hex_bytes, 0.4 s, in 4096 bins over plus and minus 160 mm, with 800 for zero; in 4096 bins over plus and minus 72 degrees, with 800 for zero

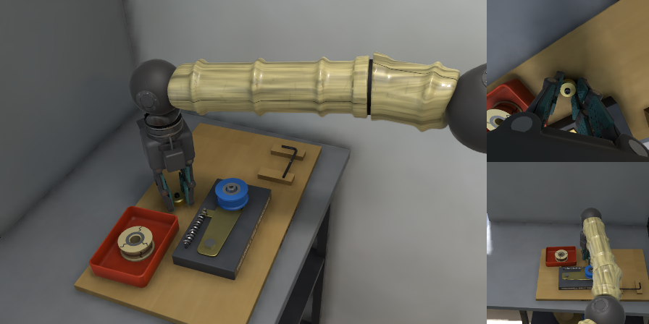R -154 624 668, 0 100 0, 93 0 38, 25. Camera 660, -3 64 77, 100 5 0

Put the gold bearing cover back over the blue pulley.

8038007A68027FF7F1DCC
